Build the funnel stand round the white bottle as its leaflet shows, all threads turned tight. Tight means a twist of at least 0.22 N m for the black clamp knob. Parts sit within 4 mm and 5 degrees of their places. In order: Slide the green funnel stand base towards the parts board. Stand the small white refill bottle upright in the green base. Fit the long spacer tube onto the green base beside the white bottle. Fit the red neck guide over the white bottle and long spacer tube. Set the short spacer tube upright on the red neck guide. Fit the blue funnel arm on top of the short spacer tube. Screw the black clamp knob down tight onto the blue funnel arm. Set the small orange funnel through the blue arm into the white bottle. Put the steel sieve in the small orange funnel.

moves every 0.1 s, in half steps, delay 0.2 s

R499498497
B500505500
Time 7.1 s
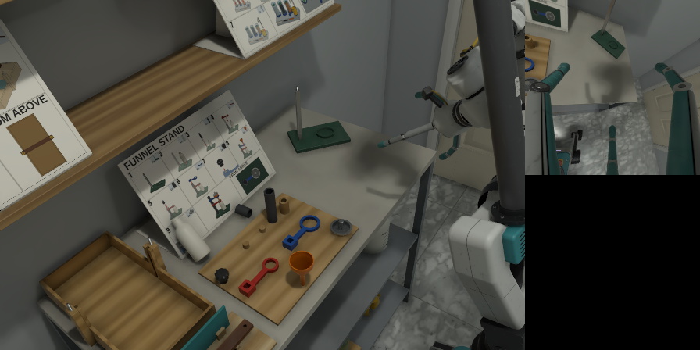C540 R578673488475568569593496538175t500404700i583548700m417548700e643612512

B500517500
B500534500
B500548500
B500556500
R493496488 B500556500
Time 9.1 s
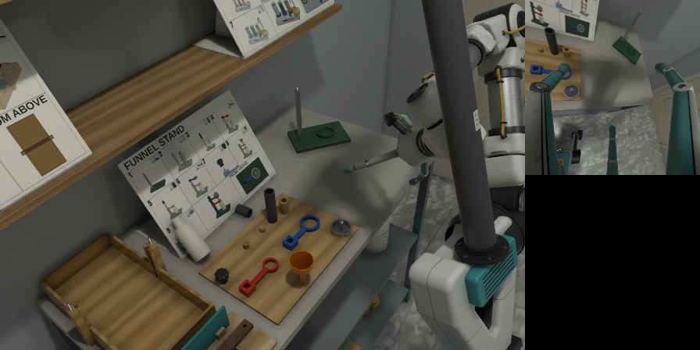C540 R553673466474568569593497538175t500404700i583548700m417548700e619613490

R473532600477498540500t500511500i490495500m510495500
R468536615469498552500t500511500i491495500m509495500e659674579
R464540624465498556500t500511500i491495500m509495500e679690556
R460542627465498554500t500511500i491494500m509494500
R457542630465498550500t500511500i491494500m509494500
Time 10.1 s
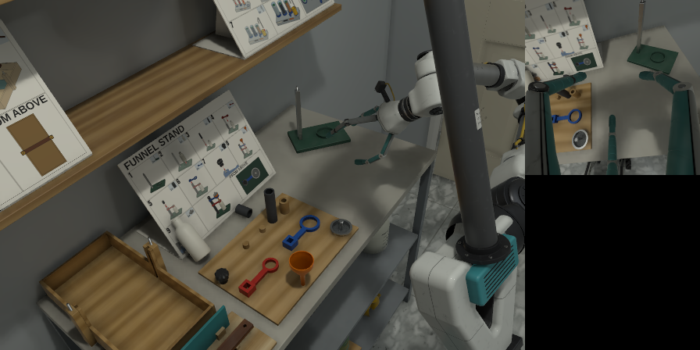C540 R537688509437565541577557528103t500441700i550528700m450528700e664666504

R454546631478498523500t500493500i509506500m491506500
R456546632482500520500t500494500i508504500m492504500e498526504
R454544631483500516500e488518512
R455544629486500516500e474514519
R453544628487498514500e462512524
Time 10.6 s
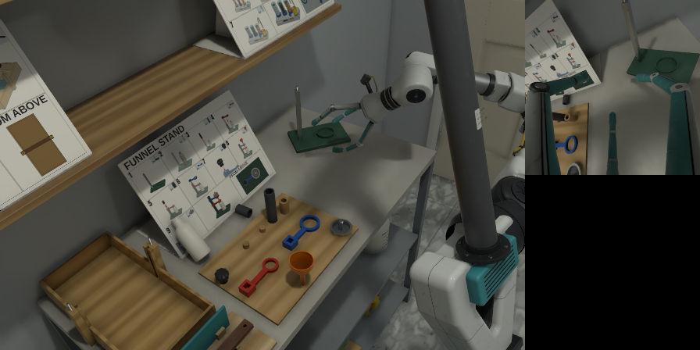C540 R527697535427561531567572519108t500439700i552530700m448530700e666673503

R454544626489500510500
R453542619491500509500
R457540597
R461534572
R474518541
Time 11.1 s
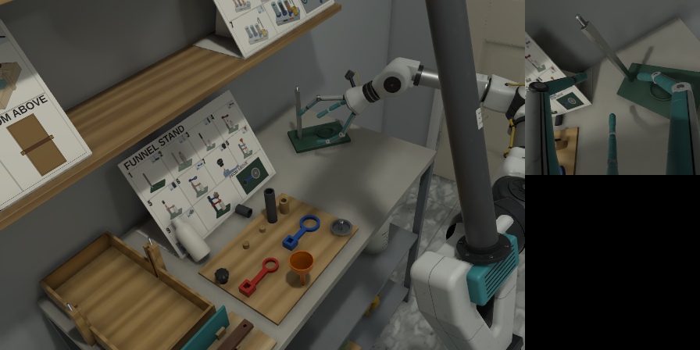C540 R518706559423558525562577513109t500439700i553530700m447530700e657675509

hold
hold
R499498497499500502500
hold
hold
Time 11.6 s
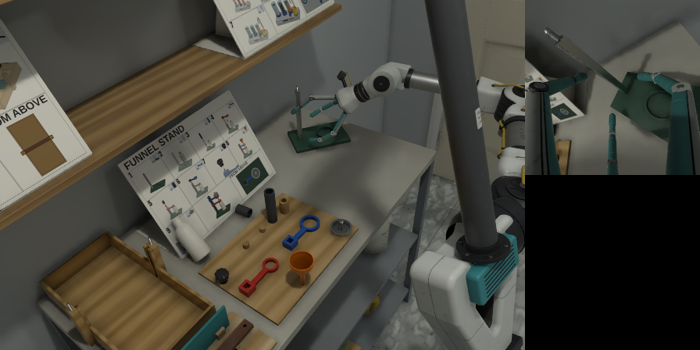C540 R515709565422557525562578513109t500439700i553530700m447530700e653676511

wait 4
R498494495
R499494493
hold
hold
hold
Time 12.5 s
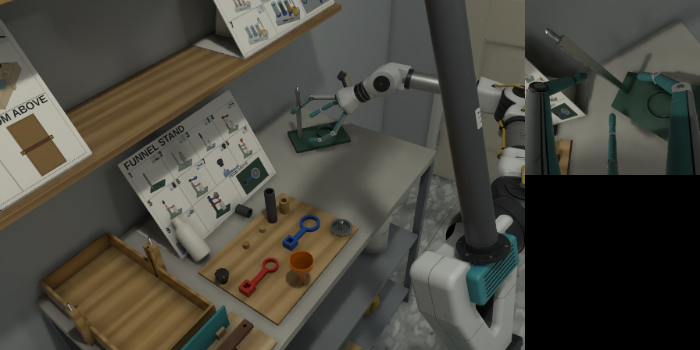C540 R514709564422557525561578513109t500439700i553530700m447530700e653677511

Rt500503500i498499500m502499500
Rt500509500i493496500m507496500
Rt500512500i490495500m510495500
Rt500512500i490495500m510495500
Rt500512500i490494500m510494500
Rt500502500i498499500m502499500
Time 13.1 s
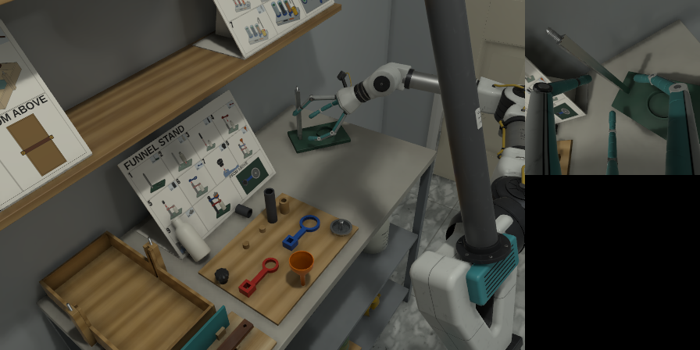C540 R514709564422557525561578513083t500454700i542524700m458524700e653677511

Rt500514498i482490497m518490497
Rt500503500i497498500m503498500
Rt500510499i489494498m511493498
Rt500496501i505503501m495503501
hold
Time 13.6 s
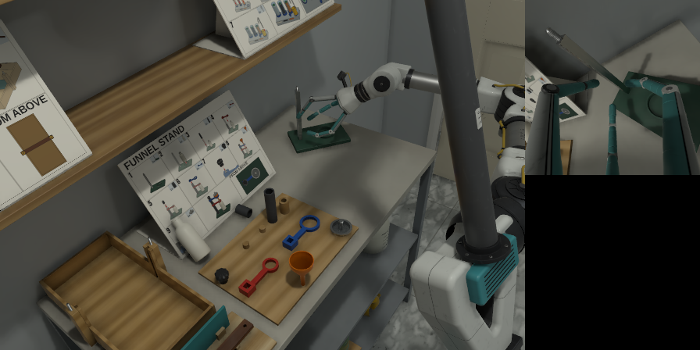C540 R514709564422557525561578513054t500466699i529517698m471516698e653677511

hold
Rm498501500
Rt500499500
R495498497t500503500i497498500m503498500
R480510504501502498500t500505500i492495500m508495500
R464524510t500505500i496497500m509495500
R450536516t500505500i496497500m504498500
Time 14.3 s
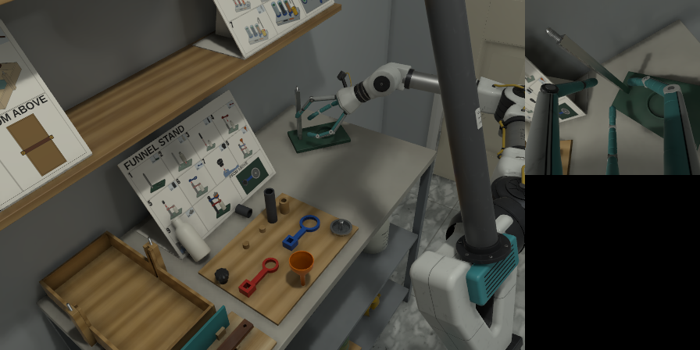C540 R514709564422557525561578512060t500463700i531518700m469518699e652677511

R443542517t500505500i497498500m502499500
R439544518502502501500t500505499i494497499m506497499
R440540514t500513496i482490495m518489495
R452530499t500505499i494497499m505497499e458506513
R466518484t500496502i505503502m493504502e474500508
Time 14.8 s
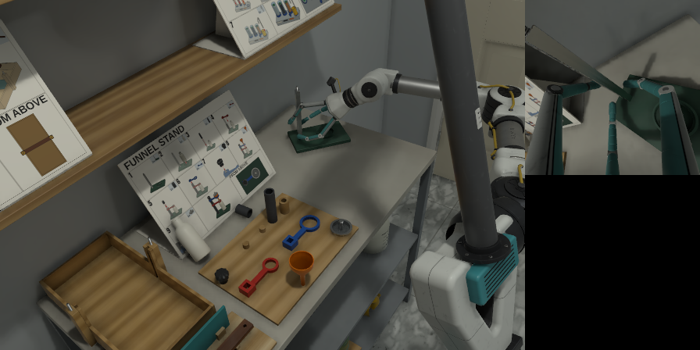C540 R504717568422558526562578512042t500471699i524514699m477513699e642678515

R479506466e489494504
R486500456t500496501
R497500454i502501500
R507498457
R516496461
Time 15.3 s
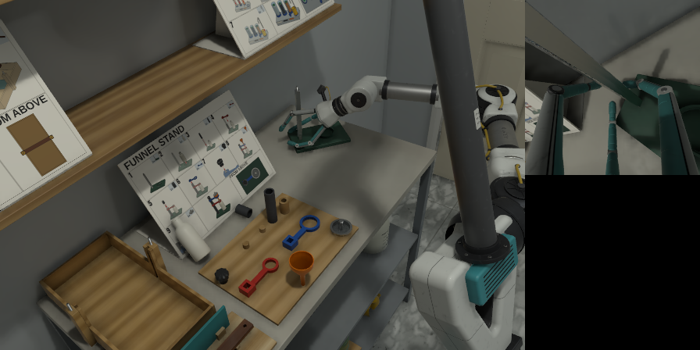C540 R498720564422557526561578512045t500470700i525514700m475515700e640677516

R520496458
R526496446i492501499
R533494434i486500498
R542494420i480498497
R549492410i475497496
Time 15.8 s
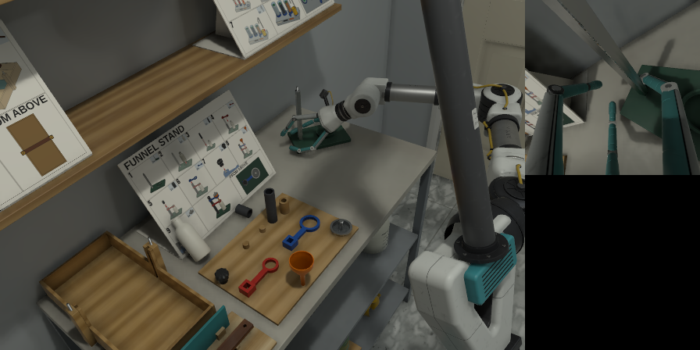C540 R501721557422557525561578513057t500470700i544513701m475515700e644677514

R554494408i472498496
R552496408i470498495e558494474
R552496408i467499494
R552496408i466500493
R552496408i466502493
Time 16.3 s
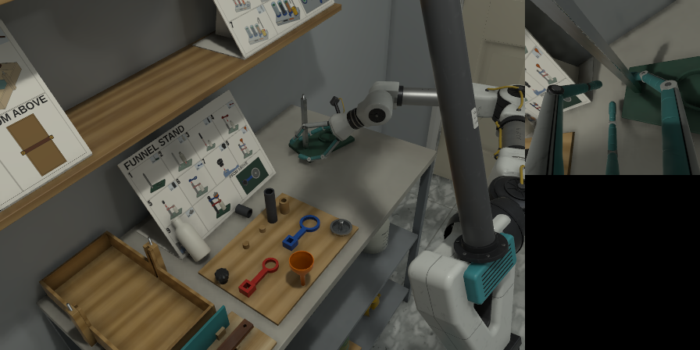C540 R508720544421557525561578514054t500470700i540510701m475515700e655676510

R552498408i467502493
R551498405i467503492
R551498405i466504492
R548498408i464504491
R542498416i462504491
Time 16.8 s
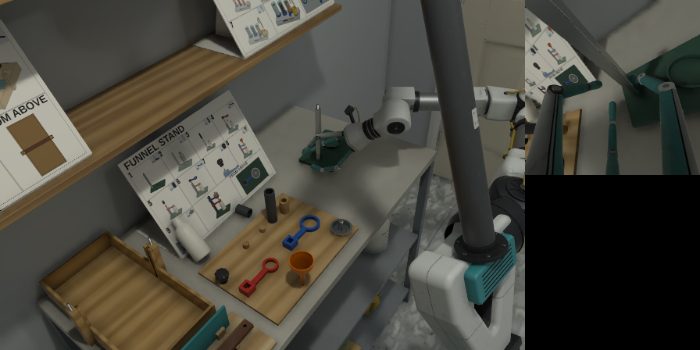C540 R517720530422557525561578514050t500470700i534510700m475515700e664677505

R531498435i461504490
Ri459504490
Ri457504489
Ri455504489
Ri454504488
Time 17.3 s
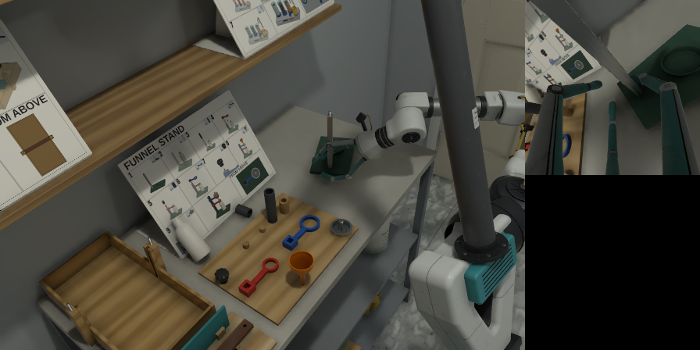C540 R522720521422557525561578514051t500470700i535512700m475515700e668678502

Ri454505487
R507502477i455505487
R502500486i456505487
R495498506
R493498528
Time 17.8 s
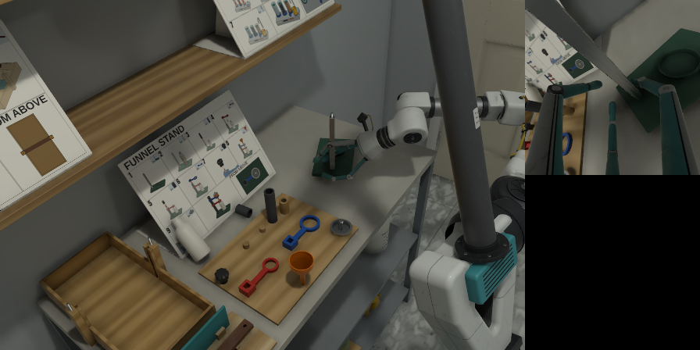C540 R523719520422556526561578515046t500470700i525514698m475515700e668678502

R498500541
R510496540i474505492
R523488526i488503497
R538478509i500504501
R555462491i508504504
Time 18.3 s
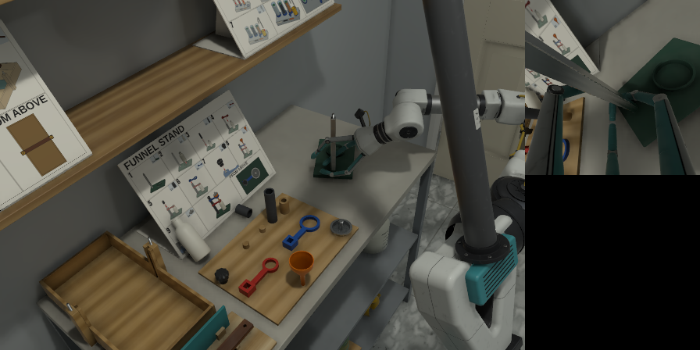C540 R522719526422557526561578513039t500470700i492517690m475515700e668678502

R564454482i512503504
R562452476i512503503
R549462481i511501502
R527476489t500501500i513498503
Ri513494503
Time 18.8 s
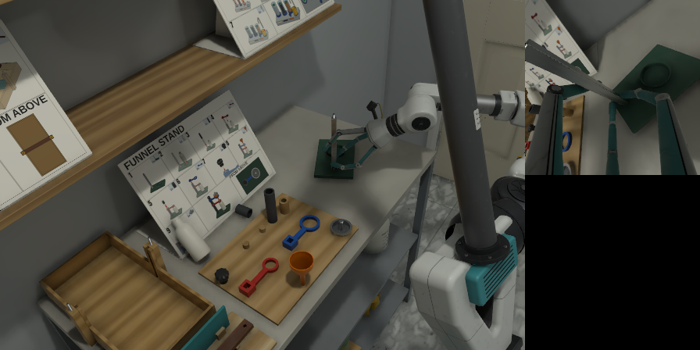C540 R533713525422557526561578512043t500469700i509522696m475515700e677680495

Ri510494502
Rt500503499
Rt500504499
hold
Rt500504499
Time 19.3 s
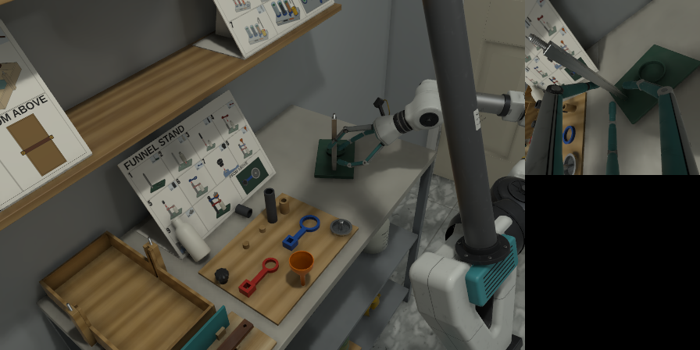C540 R535711524422557526562578512047t500469700i525515700m475515700e679680494

Rt500504499
Rt500505499
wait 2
R509484482
R510470460498500499500
R496452429496496498500
R473444403493492497500t500499500
R444444389489490495500t500497501e440462551
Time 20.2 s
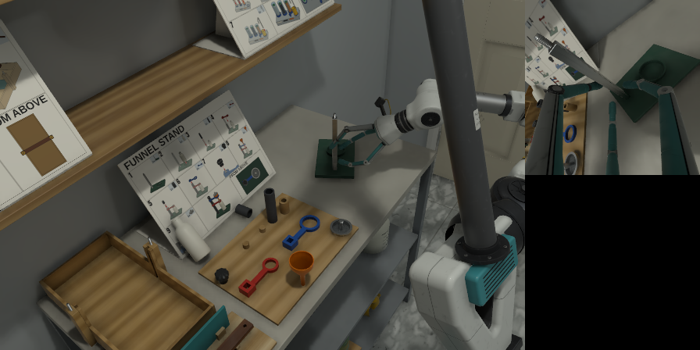C540 R536708521422557526562578512044t500474699i525515700m475515700e679680493

R425446387487488494500t500495501i502500500m498501500e415448564
R407452392486486493500t500491501i507503500m494504500e394436570
R395458400484486492500t500487500i512506500m489506500
R386464409484486492500t500486500i512507500m488507500
R379470414484486492500
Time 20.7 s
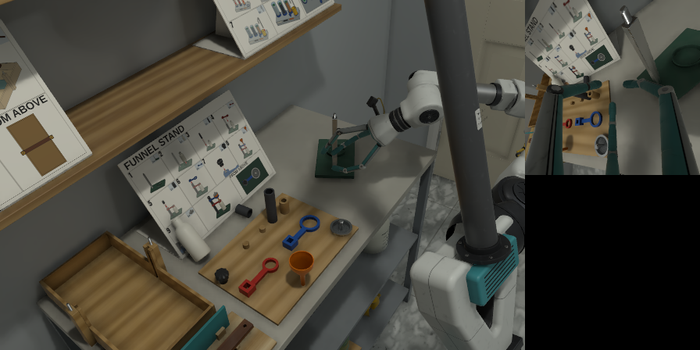C540 R524699501423562516563577511056t500465700i529517700m471517700e662670505

R371476422484486492500e349448548
R366484428484486492500e350452538
R363490433485484495500
R362496437483484494500
R362502441483484494500
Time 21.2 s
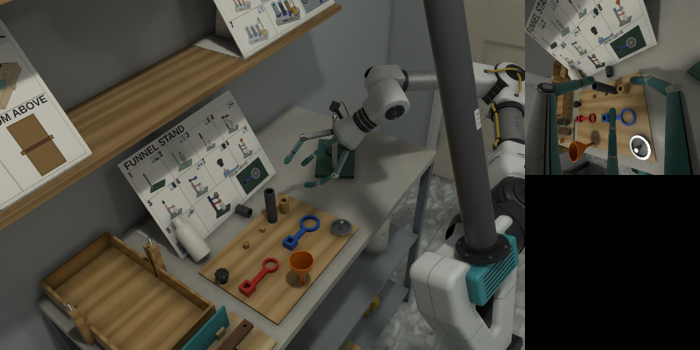C540 R497694483426567500567574508079t500454700i539523700m460523700e632658515

R360510445483484494500e350500504
R360514445483484494500e352514499
R360520445481484493500e351524492
R360528445482484491500e352536486
R363534444482484491500e354544477
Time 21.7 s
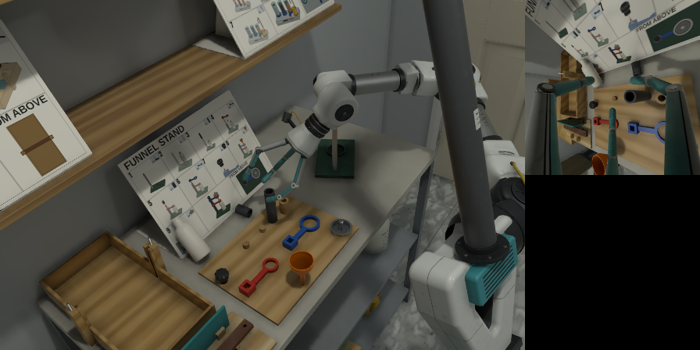C540 R472696472430570485570571507079t500454700i539523700m460523700e601657516

R368540442484486492500e362550470
R377542442485486495500e373552464
R399542448488490497500e396546467
R423536457
R454524472
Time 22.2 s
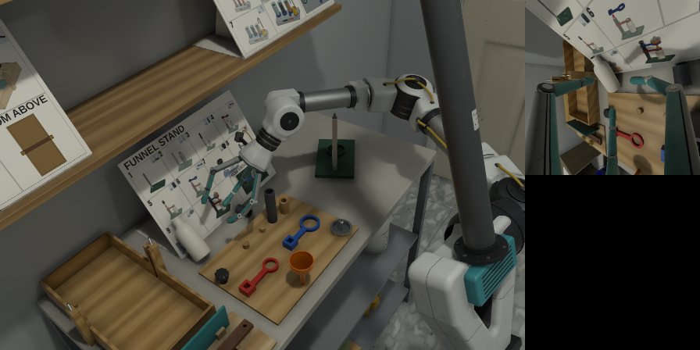C540 R447704461437572470574567507079t500454700i539523700m460523700e574665510

hold
hold
hold
hold
hold
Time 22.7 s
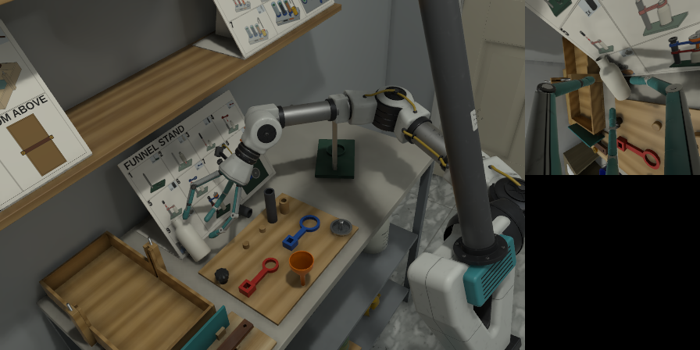C540 R439708457438571467574567506079t500454700i539523700m460523700e568667507

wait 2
R487512490
R473528483498500499500
R463540476
R459544474
R465540477
R468536478
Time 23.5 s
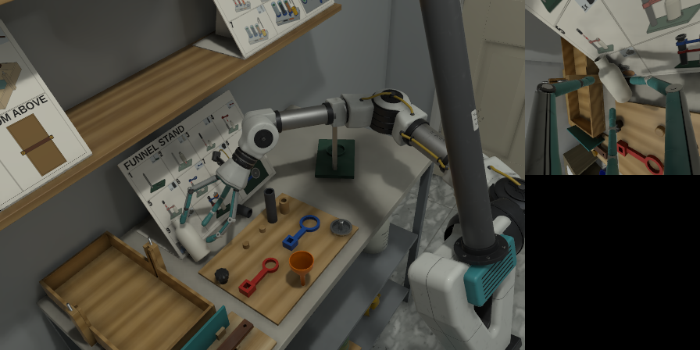C540 R434713454438571466574567506079t500454700i539523700m460523700e564670505

R478524485
hold
R495502496
hold
Rt500503500i499499500m502499500
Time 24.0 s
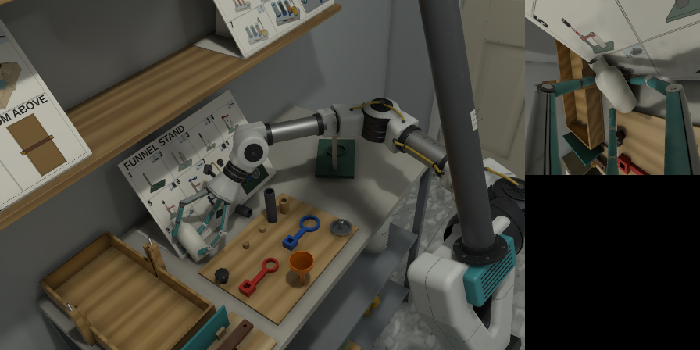C540 R430718452438571466574567506079t500454700i539523700m460523700e560672503

Rt500504499i495497499m505497499
R501498498t500502500i499499500m502499500
hold
Rt500503500i498499500m502499500
Rt500505500i495498500m504497500
Rt500505500m504497500
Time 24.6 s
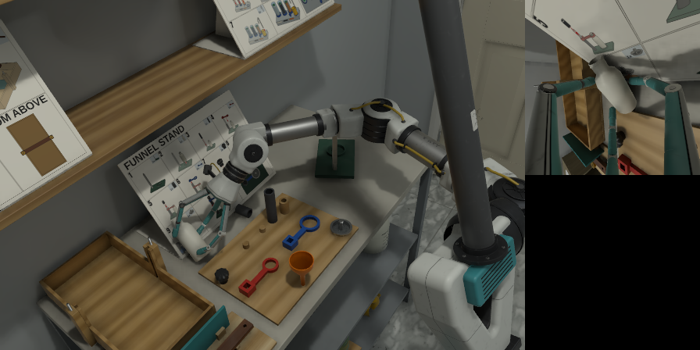C540 R430718452438571466574567506072t500457700i537521700m463521699e560672503

Rt500505500i496497500m504498500
Rt500505500i500499500m505498500
Rt500503499i497498499m503499499
Rt500506498i490494498m508496498
Rt500509498i483490496m513494497
Rt500509498i483490496
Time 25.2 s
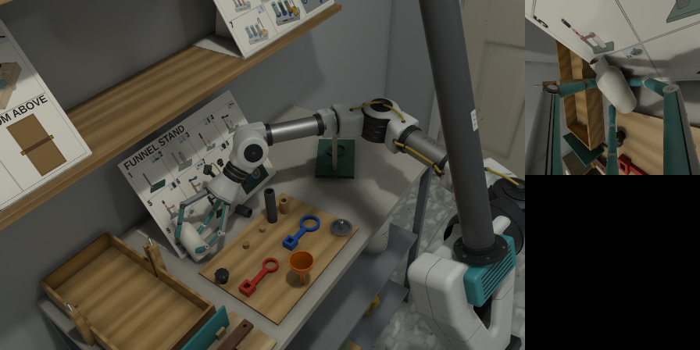C540 R430718452438571466574567506061t500464699i534520699m468518699e560672503

Ri483490496m512498498
R499500497t500507499i485491497m510501499
Ri486491497m510502499
Ri486490497m511503499
hold
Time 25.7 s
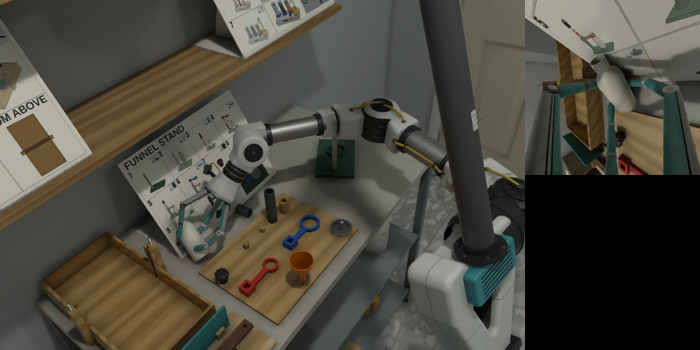C540 R430718452438571466574567506055t500467698i533519699m471513698e560672503

hold
R503476499t500506499m512504499
R510452502501500503500
R532420517502500505500
R558402532506500507500
R581400554510498511500
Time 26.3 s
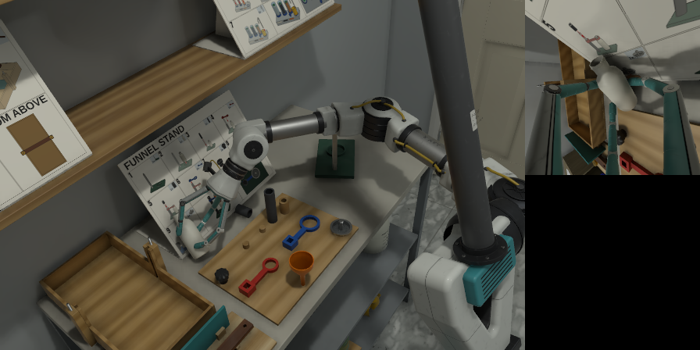C540 R432710453437570467573568506055t500468698i535519700m474516699e561670504

R595408567513498515500
R599418580514496518500t501504499m508502498
R602428588516496518500e625492545
R602434594516496518500
R600440598516498517500
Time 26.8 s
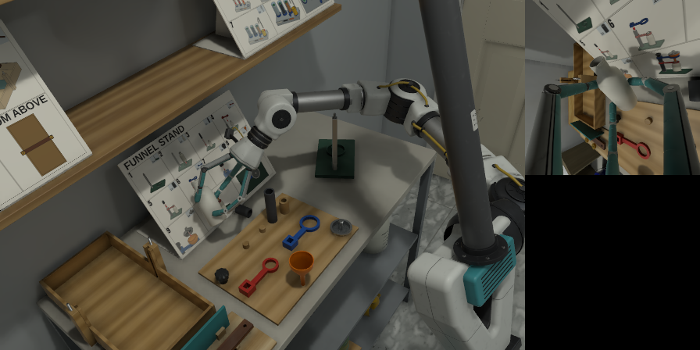C540 R448695466431566471566574512055t500468698i535519700m474516698e582664513

R598444601516498517500
R596448605516498517500
R596450607516498517500
R596452607516498517500t501504500i483491496e617524509
R596454607517498515500
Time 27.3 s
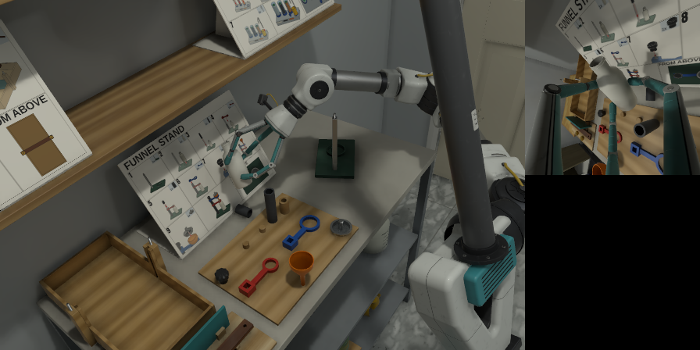C540 R467683487424560477556580521055t500468698i535519700m474516698e606666518

R597454608517498515500
R597454608517500515500
R599458609516500514500
R602458608516500514500
R604460604516500514500
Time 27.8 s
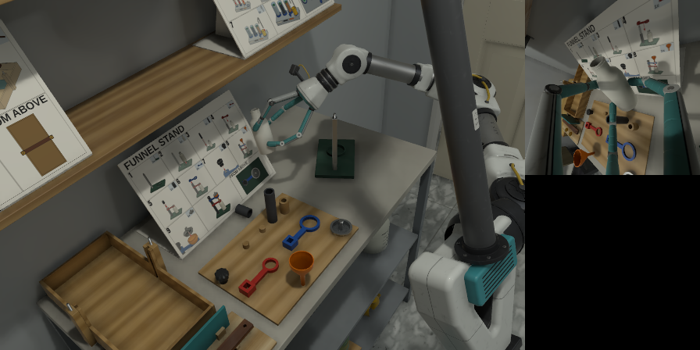C540 R488674512417553484547582532055t500468699i534520699m474516698e627670518

R607462601516500514500e589522480
R611468599516500512500
R618474593516500512500
R620486588516502512500
R624508579515502511500
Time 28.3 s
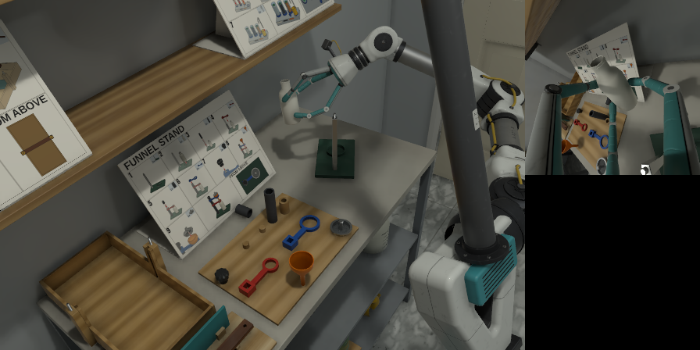C540 R507667531413548488540582540055t500468699i534520699m474516698e645675514

R623532567515502511500
R614566549515500511500
R597598533515500511500
R574622517515502511500
R554638508514502509500
